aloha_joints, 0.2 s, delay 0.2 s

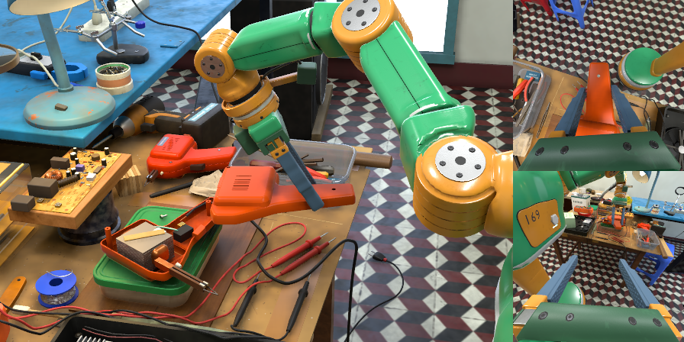R joints 37 48 -8 105 126 -96 130, 300 -93 867, -17 91 -38, 98 18 0, 80. L joints 117 21 113 72 66 98 -152, 330 359 767, 13 -48 -87, -94 -33 4, 49. Torso joints 582. Camera -532 213 1280, 85 22 -48, 23 -97 -3
[2.036, 0.364, 1.964, 1.250, 1.155, 1.709, -2.660, 0.61, 0.650, 0.830, -0.142, 1.826, 2.203, -1.679, 2.273, 1.00, 0.582]

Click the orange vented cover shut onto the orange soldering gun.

[2.085, 0.411, 1.904, 1.292, 1.219, 1.648, -2.478, 0.49, 0.651, 0.831, -0.142, 1.826, 2.202, -1.679, 2.274, 1.00, 0.582]
